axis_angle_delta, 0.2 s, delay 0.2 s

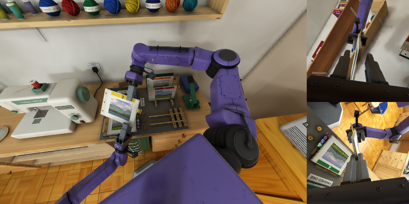R 441 -104 1029, -42 57 -71, -41 57 71, 4. L 368 -40 933, 42 -57 71, 41 -58 -70, 36. Base. Head -31 54. Camera 113 -39 1425, 50 -31 -81, -52 -85 0

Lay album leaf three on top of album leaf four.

right position: 0.0 0.0 0.0; rotation: 0.78 -0.62 0.00 0.1; gripper: 0.0
left position: 0.1 -0.1 0.3; rotation: 0.80 0.60 0.08 0.1
base: 0.0 0.0 0.0
